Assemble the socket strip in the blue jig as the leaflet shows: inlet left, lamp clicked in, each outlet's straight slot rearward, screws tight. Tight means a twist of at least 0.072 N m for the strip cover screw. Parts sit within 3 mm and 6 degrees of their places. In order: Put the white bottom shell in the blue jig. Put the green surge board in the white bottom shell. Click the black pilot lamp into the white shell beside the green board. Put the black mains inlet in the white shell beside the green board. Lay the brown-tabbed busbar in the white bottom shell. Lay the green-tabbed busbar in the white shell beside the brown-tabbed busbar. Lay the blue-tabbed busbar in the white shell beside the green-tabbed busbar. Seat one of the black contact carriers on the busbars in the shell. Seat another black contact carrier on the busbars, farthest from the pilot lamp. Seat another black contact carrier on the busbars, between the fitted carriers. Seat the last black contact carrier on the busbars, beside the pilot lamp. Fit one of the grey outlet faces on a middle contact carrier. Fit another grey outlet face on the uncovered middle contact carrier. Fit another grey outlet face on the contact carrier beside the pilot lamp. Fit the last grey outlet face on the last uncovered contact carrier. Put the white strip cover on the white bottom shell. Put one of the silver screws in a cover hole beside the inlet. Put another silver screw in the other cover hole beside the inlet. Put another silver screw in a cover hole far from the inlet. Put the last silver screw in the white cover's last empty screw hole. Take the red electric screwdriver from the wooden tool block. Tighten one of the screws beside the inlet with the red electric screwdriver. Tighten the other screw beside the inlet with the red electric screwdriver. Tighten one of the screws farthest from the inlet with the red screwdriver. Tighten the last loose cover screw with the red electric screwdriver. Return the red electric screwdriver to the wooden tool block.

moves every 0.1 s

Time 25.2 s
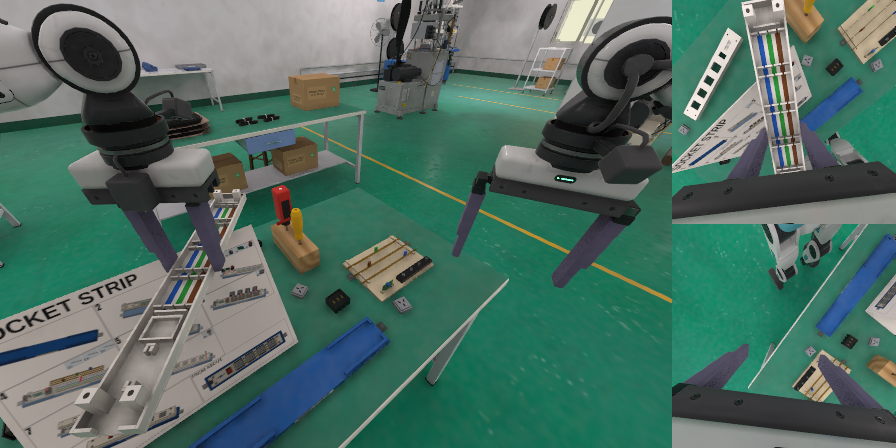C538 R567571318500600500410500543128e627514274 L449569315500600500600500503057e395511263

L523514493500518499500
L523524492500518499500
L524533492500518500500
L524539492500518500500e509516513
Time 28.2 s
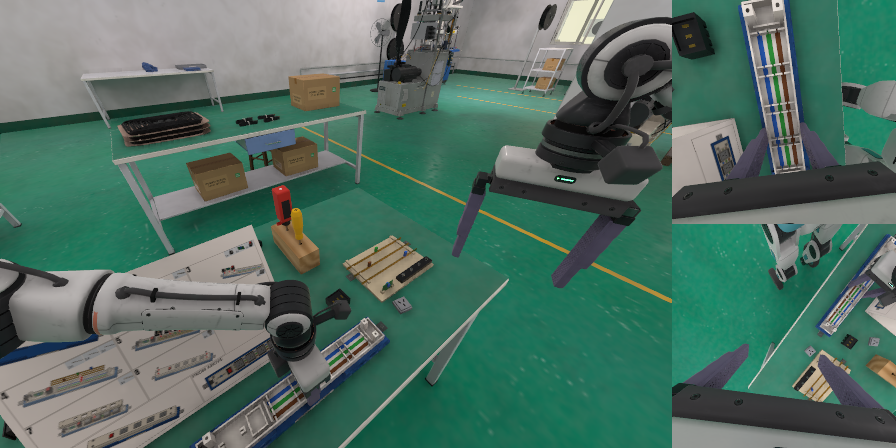C538 R567571318500600500410500543128e627514274 L485640301500600501560500420057e417547281

hold
hold
L500503501499500501500
hold
L499503501499501501500
L499503500
hold
L500503499499500501500
hold
L500503500
L500503501
hold
L500503500
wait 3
L501503501499499501500
L500503501499500501500
L499503501499501501500
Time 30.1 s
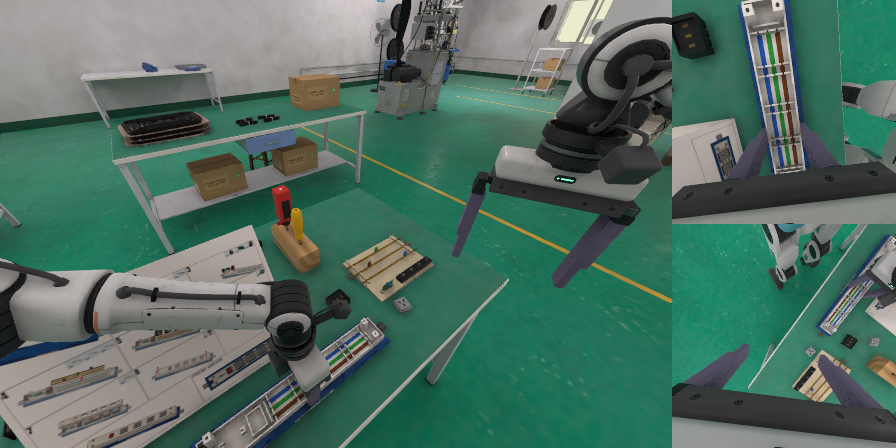C538 R567571318500600500410500543128e627514274 L485640301500600500560500420057e417547281

L499503500
hold
L500503499499500501500
L501503499
L501503500
L500503501
hold
L500503500
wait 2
L500501500
L500499500
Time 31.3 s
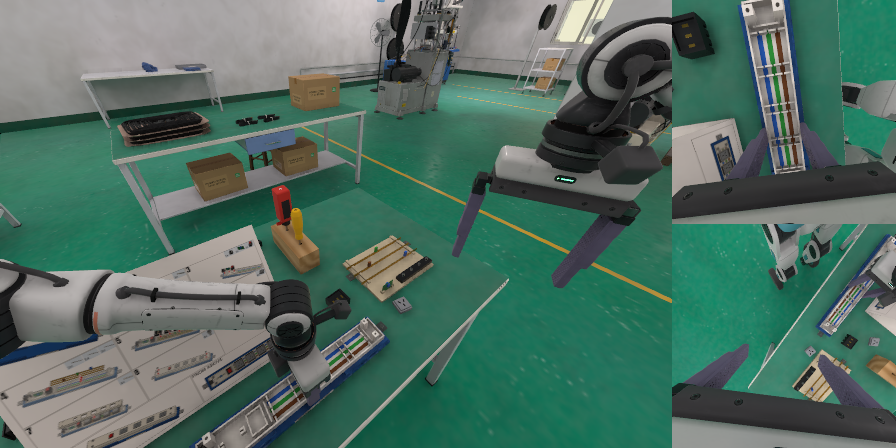C538 R567571318500600500410500543128e627514274 L485640301500600500560500420057e417547281

L500496500
L500493500
L500493500
L500494500
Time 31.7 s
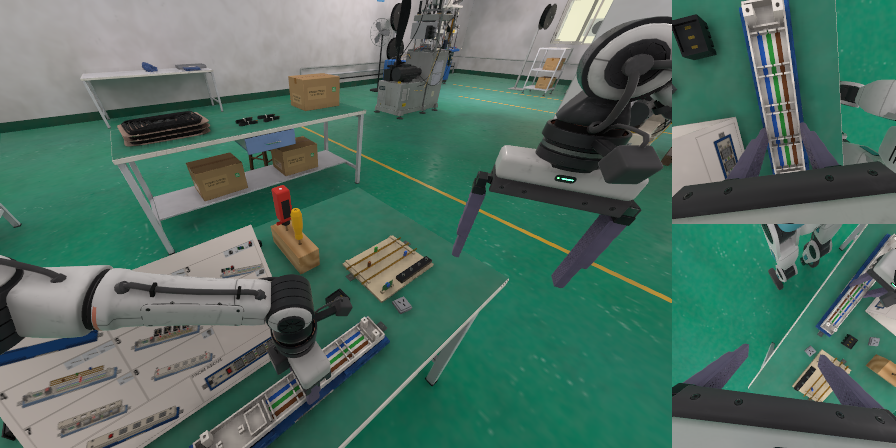C538 R567571318500600500410500543128e627514274 L485638301499600500560500420057e417546281

hold
hold
hold
L500502500
L500504500
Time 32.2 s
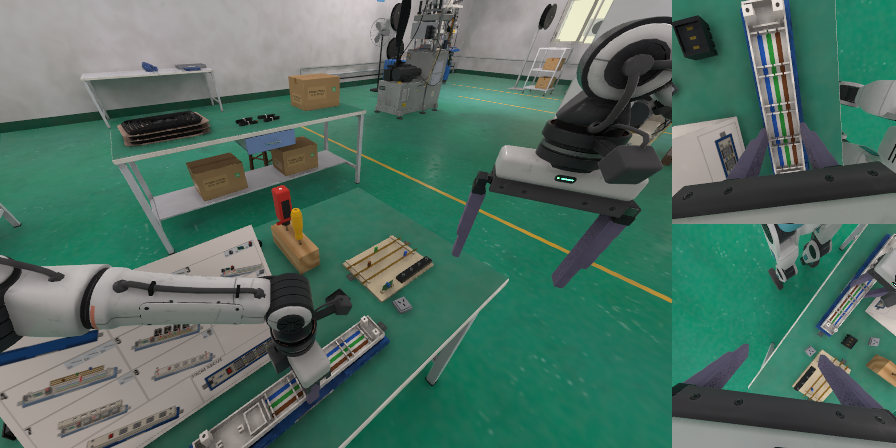C538 R567571318500600500410500543128e627514274 L485638301499600500560500420057e417546281

L501505500
L501506500
L500505500
L500504500
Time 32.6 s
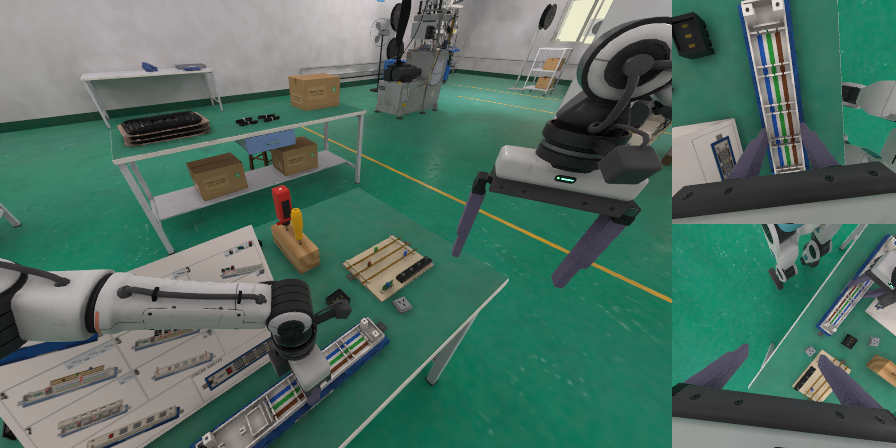C538 R567571318500600500410500543128e627514274 L485640301500600500560500420057e417548281

L500503500
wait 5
L499503500
hold
L499503499
L500504499
hold
L500503500
hold
hold
hold
hold
L501503500
L501503501499499501500
L500504501499500501500
L499504501499501501500e502498501
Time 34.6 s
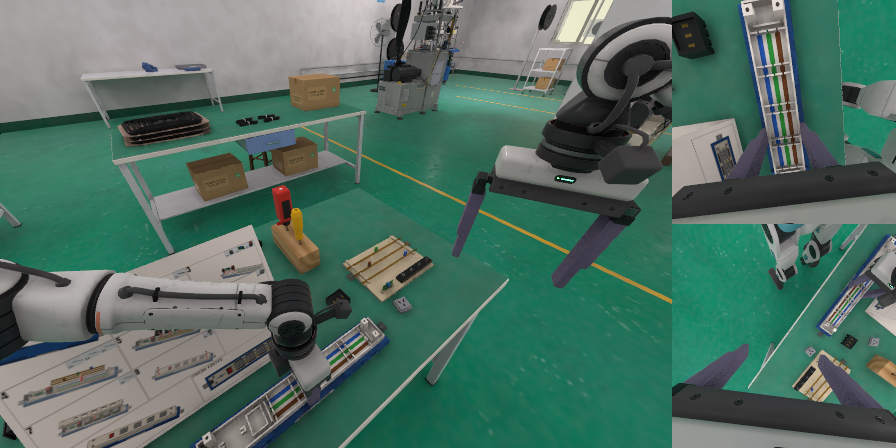C538 R567571318500600500410500543128e627514274 L485640301500600500560500420057e417548281

L499504500
L499504499
L500504499499500501500
L501504499499499501500
L501504500
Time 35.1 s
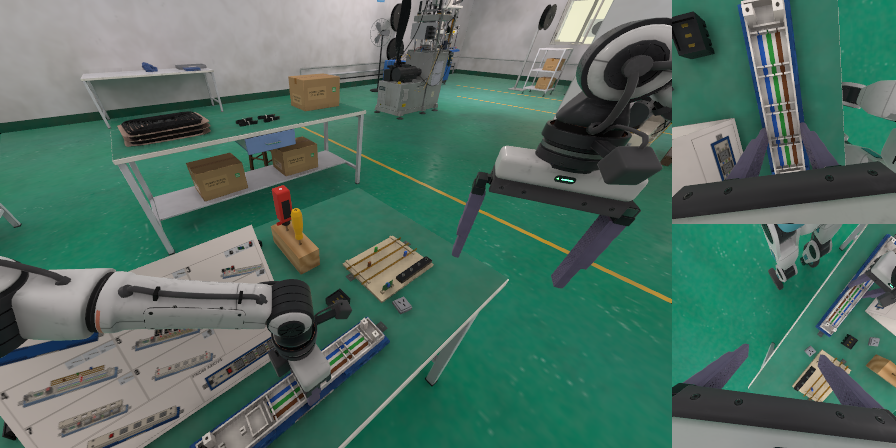C538 R567571318500600500410500543128e627514274 L485640301500600500560500420057e418547282

L500504501499500501500
hold
L500504500
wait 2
L500501500
L500499500
L500497500
L500494500
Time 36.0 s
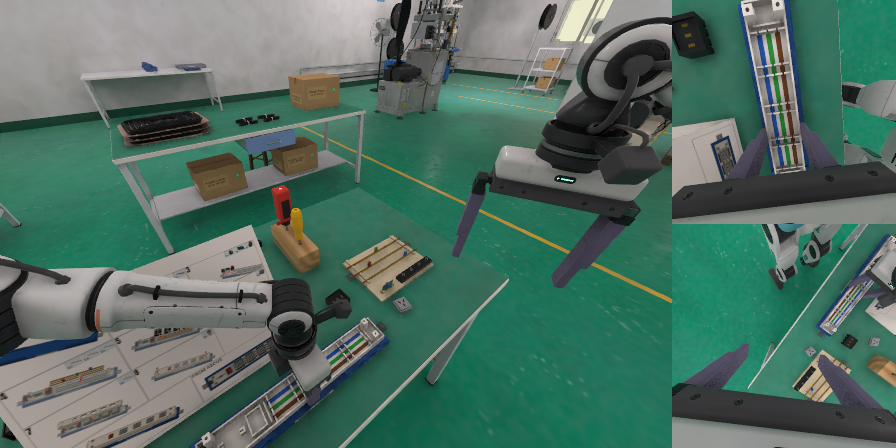C538 R567571318500600500410500543128e627514274 L485640301500600500560500420057e418547281

L500493500
L500494500
hold
hold
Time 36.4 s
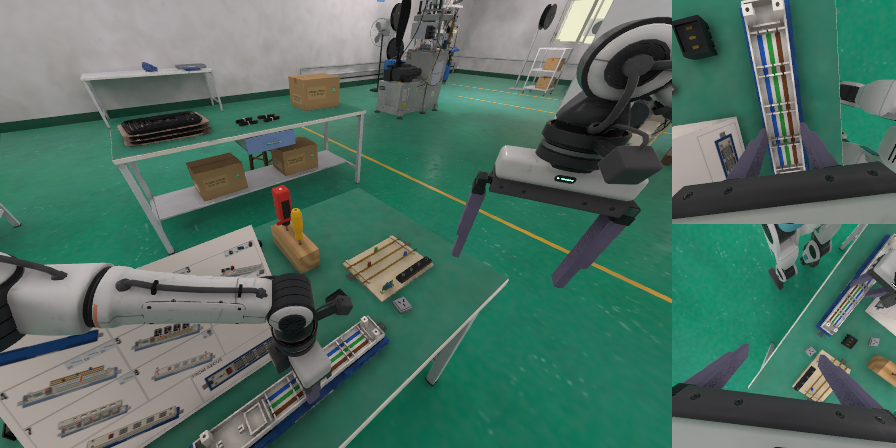C538 R567571318500600500410500543128e627514274 L485638301499600499560500420057e418546282

hold
L500501499
L500503499
L500505499
L500506500
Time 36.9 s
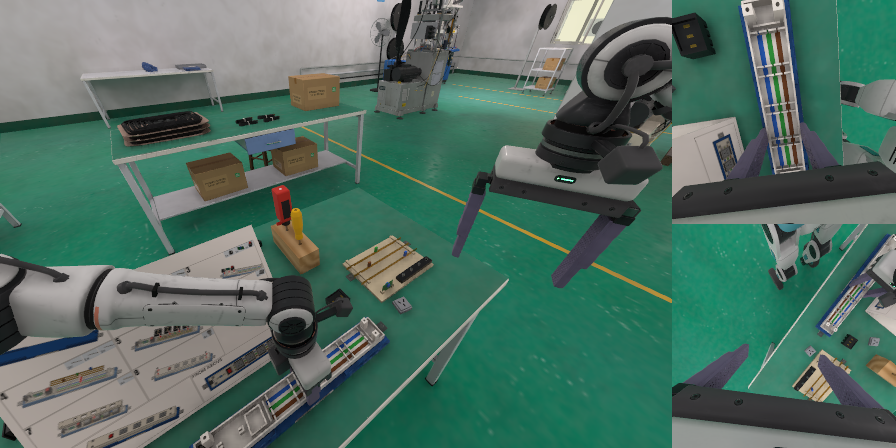C538 R567571318500600500410500543128e627514274 L485639300499600499560500420057e418546281

L500506500
L500504500
L499503499
hold
hold
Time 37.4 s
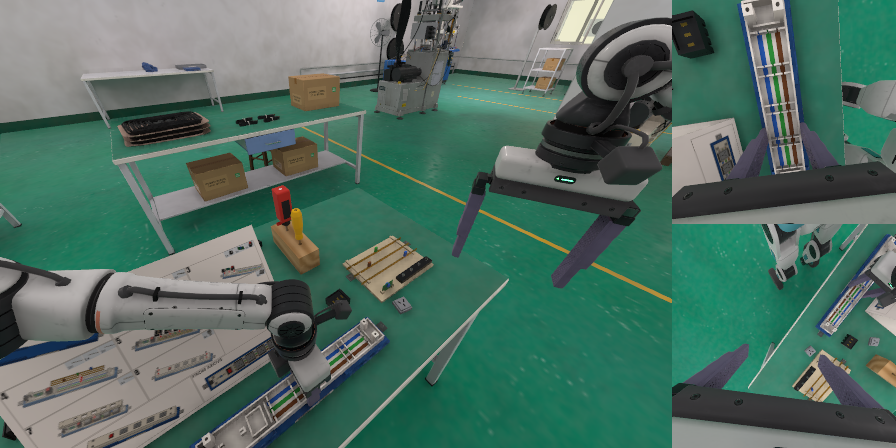C538 R567571318500600500410500543128e627514274 L485640301500600500560500420057e417547281

hold
L499501500499500501500
L499499500
L499501500498500502500
L500502500
hold
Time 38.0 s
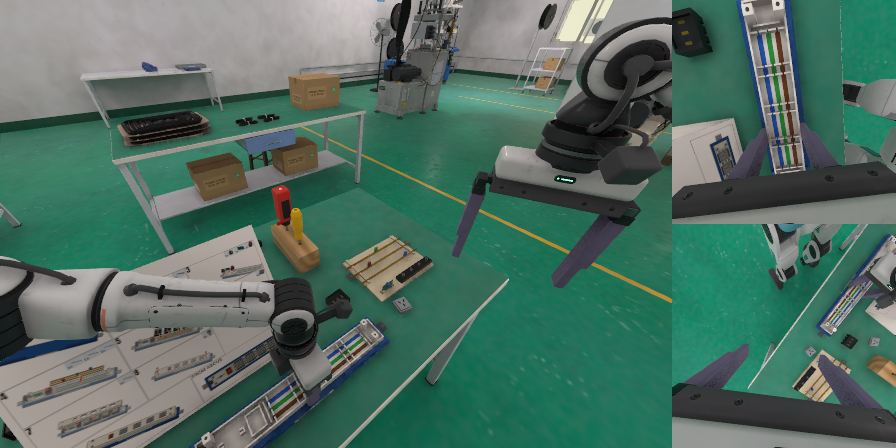C538 R567571318500600500410500543128e627514274 L485641301499600499560500420057e418548281

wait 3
L499501499
hold
hold
L499502499499500500511
hold
hold
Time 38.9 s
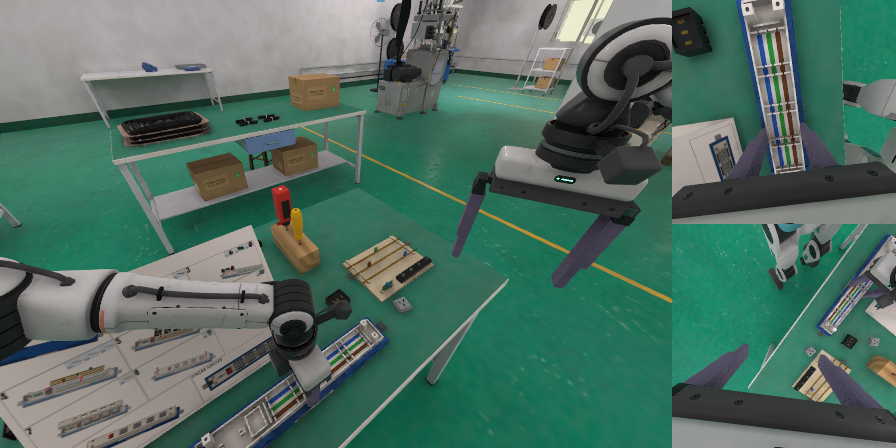C538 R567571318500600500410500543128e627514274 L485641300499600499560500420059e418548281

hold
hold
hold
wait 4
L501499500
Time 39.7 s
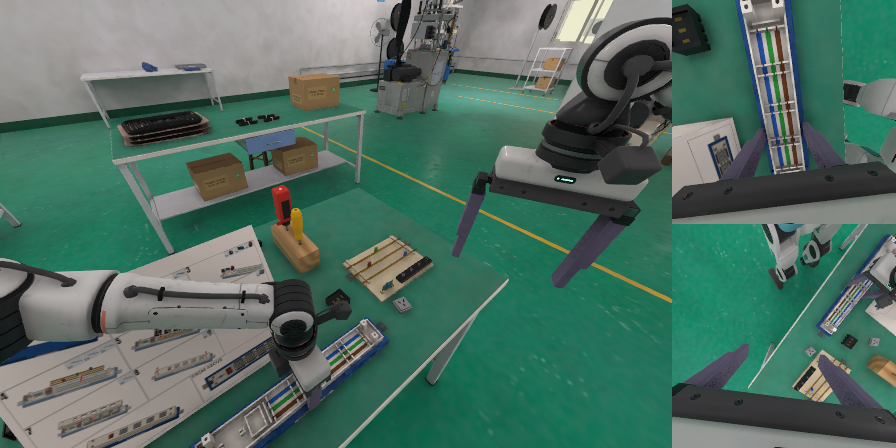C538 R567571318500600500410500543128e627514274 L485641300499600498560499420068e418548281

hold
hold
hold
R497506504500501500460 L500495501
R493513510500503500460e495503511 L500489501
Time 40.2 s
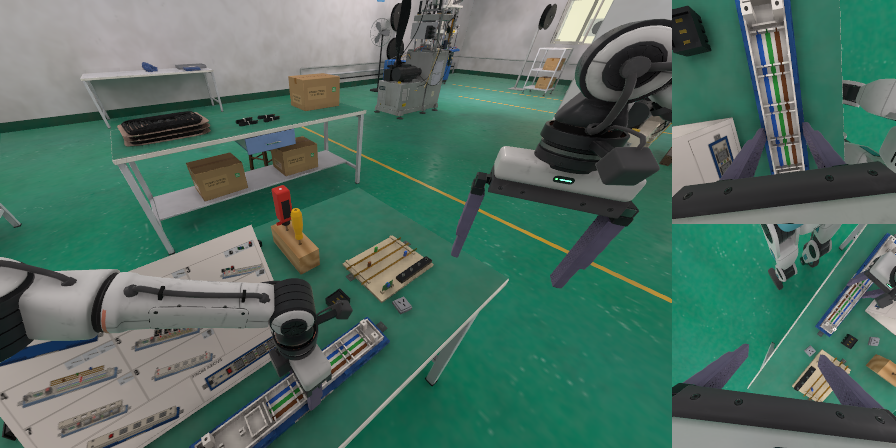C538 R566572319500600500410500544128e627513275 L485640300499600498560499420068e418547282

R488523518500506500460e491506519 L499479500
R484531525500508500500e487505524 L497469500500499500500
R482536528501508500500e483505527 L490463498500494501500
R480538530501509500460 L481463495500489501500
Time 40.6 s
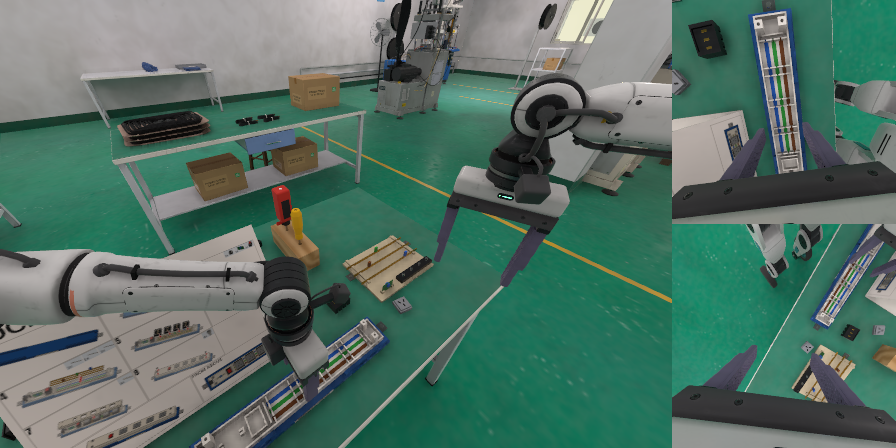C538 R560584328501600499415501553088e620515285 L483628300498600499563500423068e415540281

R479539530501509501460 L470466491500483500500
R479539530501509501460 L462469489500478500500e463477479
R480538531501509501477 L458471488500475500500
R481538531502509500500 L457472487500474501500
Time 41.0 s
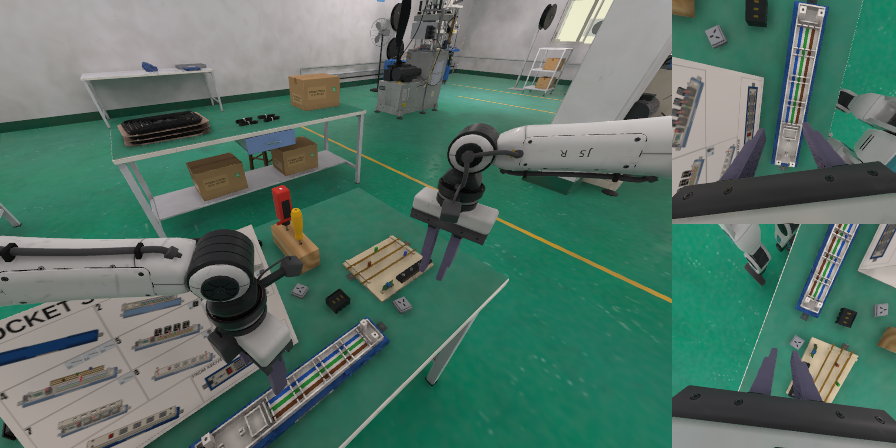C538 R551601342500600499423501564025e609517298 L468614296499600499584500446068e399531272

R480539531502510500500 L457472487500475501500
R480539531501510501500 L456472488500475501500
R480538531501509501500e467516522 L456472488500474500500
R481538529501508500500e466516519 L457473487499474500500
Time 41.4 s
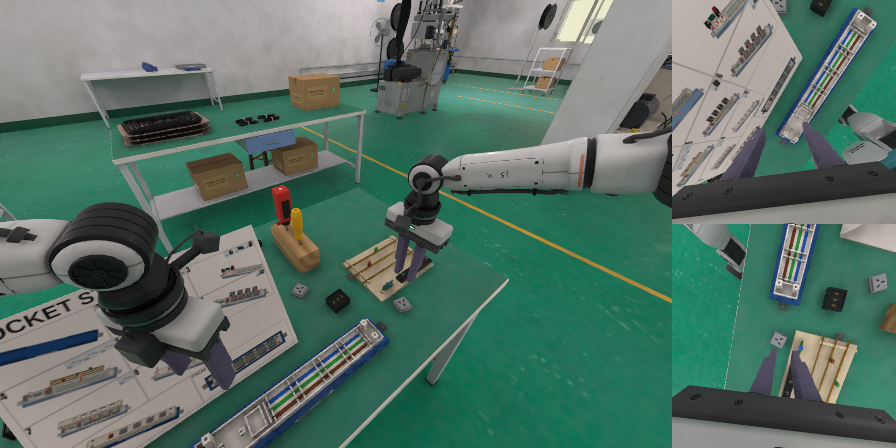C538 R542618354500600499433501574025e594524309 L449601290499600500598501482068e383525255

R485536523502507500500 L457473487499475501500
R490533517502505500500 L457472488499475501500
R495524510 L457471488500475500500e482494456
R498515504501501500500 L456472488500475500500
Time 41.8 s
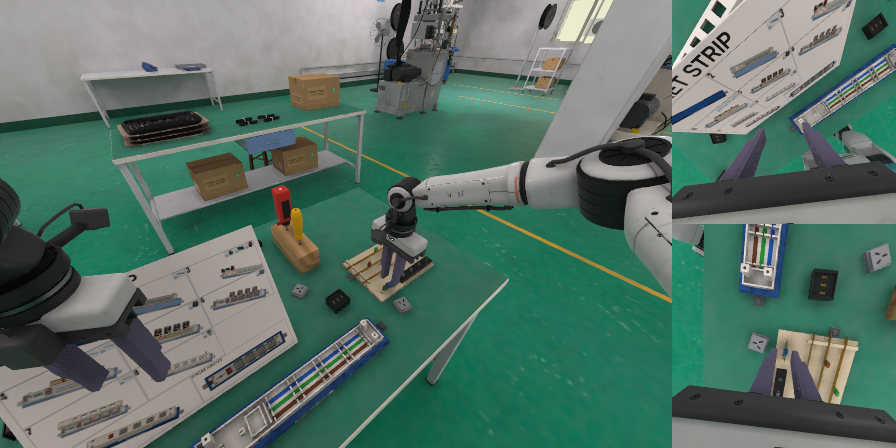C538 R537633362500600499439501579025e584532314 L430589284500600500598500520068e373523235

R499506502 L456472487499474501500
R500502501 L457472488499474501500
L458473489500476501500
L461475489500478500500
